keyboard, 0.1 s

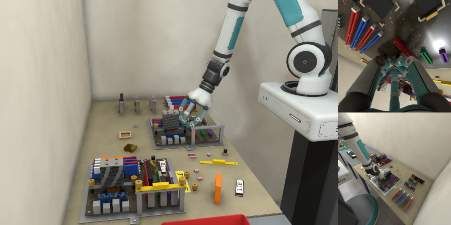R 75 482 1074, -48 85 -23, 14 -18 -97, 13, tips 0 -11 146, 9 -3 144, 8 12 147, -11 15 147, -15 -5 148. Base. Camera 1332, 0 38 93, 100 -1 0

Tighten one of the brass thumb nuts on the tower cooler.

> k4 e7 l2 x13
